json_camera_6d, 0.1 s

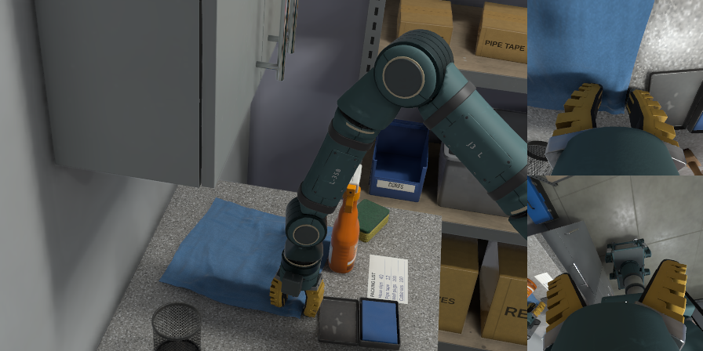R 675 -22 1468, -5 81 59, 95 22 -22, 87. L 59 234 1464, -7 80 59, 94 26 -24, 36. Camera 1058, 5 -81 -59
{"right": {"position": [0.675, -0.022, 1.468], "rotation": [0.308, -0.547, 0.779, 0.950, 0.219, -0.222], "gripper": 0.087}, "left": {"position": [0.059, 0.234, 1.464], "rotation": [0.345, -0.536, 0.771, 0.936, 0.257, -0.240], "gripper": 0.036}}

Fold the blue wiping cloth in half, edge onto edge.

{"right": {"position": [0.674, -0.023, 1.468], "rotation": [0.308, -0.547, 0.779, 0.950, 0.218, -0.222], "gripper": 0.087}, "left": {"position": [0.058, 0.236, 1.465], "rotation": [0.345, -0.536, 0.771, 0.936, 0.256, -0.241], "gripper": 0.000}}
